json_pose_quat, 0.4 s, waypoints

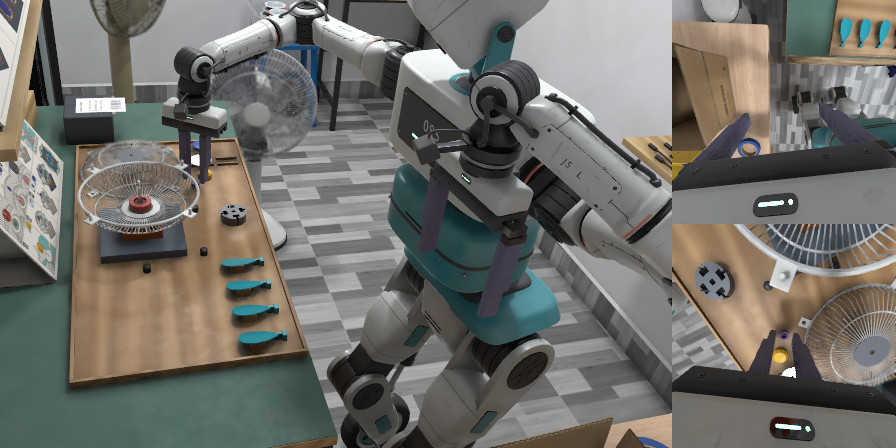R 409 -460 43, 0 0 -100, 73 -69 0, 30. L 281 279 307, 0 0 -100, 0 -100 0, 128. Base. Camera 788 803 865, -42 -70 -58, -89 45 10
{"right": {"position": [0.409, -0.460, 0.043], "rotation": [0.001, 0.918, 0.396, 0.001], "gripper": 0.030}, "left": {"position": [0.281, 0.279, 0.307], "rotation": [0.000, 1.000, 0.000, 0.000], "gripper": 0.128}, "base": [0.000, 0.000, 0.000]}

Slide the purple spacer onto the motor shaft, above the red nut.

{"right": {"position": [0.410, -0.460, 0.027], "rotation": [0.002, 0.919, 0.395, 0.001]}}
